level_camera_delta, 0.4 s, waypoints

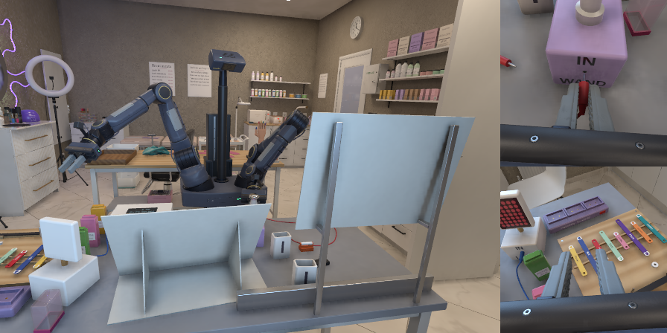R -638 273 944, -18 52 -84, -98 0 21, 27. L 31 490 1083, -2 62 -79, -100 0 2, 11. Base. Camera 545, 1 25 97, 100 -4 0

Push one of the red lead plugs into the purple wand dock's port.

R500500500 L500500485500500500489 B500500500
